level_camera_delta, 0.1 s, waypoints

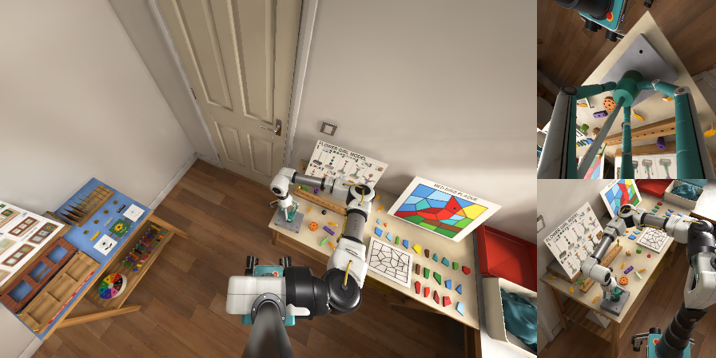R 128 1050 341, 26 94 -22, 15 18 97, 44, tips 0 -28 199, 25 15 198, -23 15 199. Base. Camera 1155, 0 87 49, 100 0 0

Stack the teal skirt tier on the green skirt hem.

R502503498499500499502t500499500i501500500m498501500 B500499500
